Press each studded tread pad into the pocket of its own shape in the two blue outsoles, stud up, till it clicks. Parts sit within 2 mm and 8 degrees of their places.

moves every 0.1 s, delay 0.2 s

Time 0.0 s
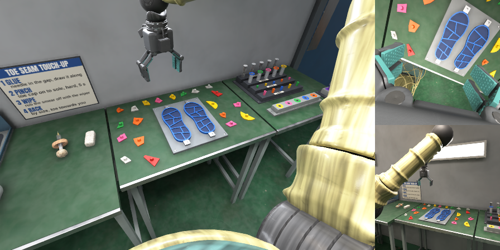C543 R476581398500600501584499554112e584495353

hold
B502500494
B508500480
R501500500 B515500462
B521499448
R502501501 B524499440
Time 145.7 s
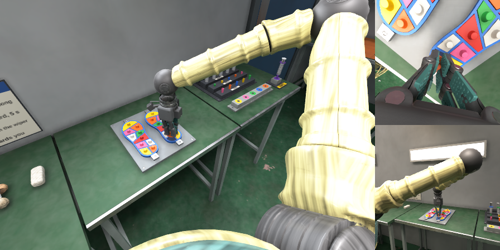C543 R481640385500600500537500593007e589531373

R499517500
R499516500500499500500
R499510500501498501500
R500506499501501500500
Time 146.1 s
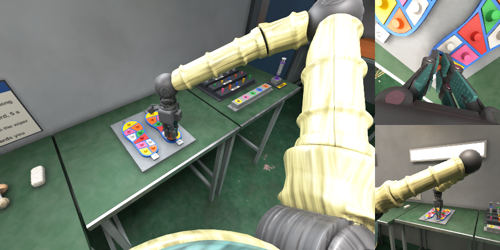C543 R481645385500600500537500593007e587532374

R500507499500504500500e500504502
R499511500e498508504
R500516500500499500500
R500516500
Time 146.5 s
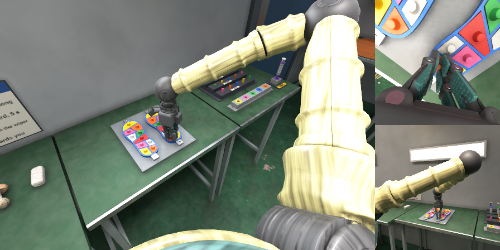C543 R481647385500600500539500592007e586533375

R500515500
R500508500
R500500500
R500498499
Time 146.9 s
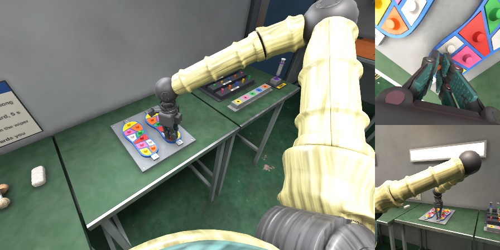C543 R481648386500600500538500592007e586534376

hold
hold
R499498499500499500510
R499498499500499500509
hold
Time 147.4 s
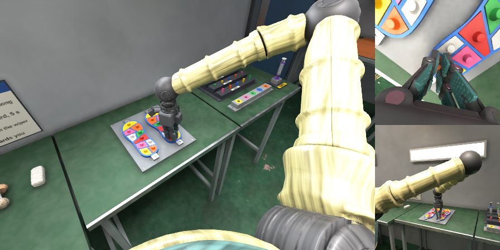C543 R481647385500600500538500592007e586533375

hold
R500494500
R500483500
R498472502500500500525e508493494
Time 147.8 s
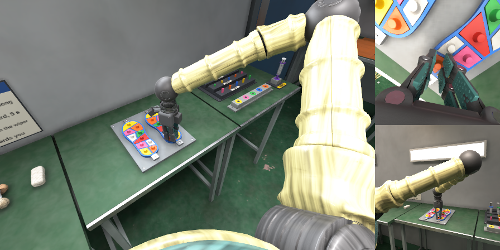C543 R481647385500600500538500593016e586533375

R496465507e507493494
R493458517500500500540
R489452526499500500538
R486450532500500500540e491485496
